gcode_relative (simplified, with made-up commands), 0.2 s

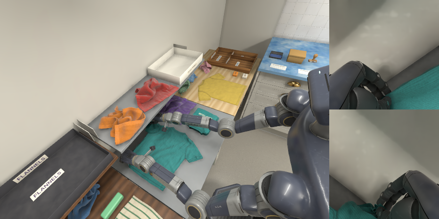R 810 -43 86, 53 7 -85, 84 12 53, 0, tips 16 42 122, 21 57 126, 4 56 124, -12 51 122, -27 53 109. L 776 244 60, 43 0 -90, -90 0 -43, 0, tips 15 -44 122, 21 -58 126, 3 -56 125, -12 -52 122, -28 -53 109. Base. Camera 250 497 978, 43 -56 -71, -84 -54 -8

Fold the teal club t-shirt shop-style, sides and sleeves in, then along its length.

T1 G91 G1 X-0.4 Y-0.4 Z0.4 A0.0 B0.0 C0.0 S0.3
T2 G91 G1 X-0.5 Y0.1 Z0.0
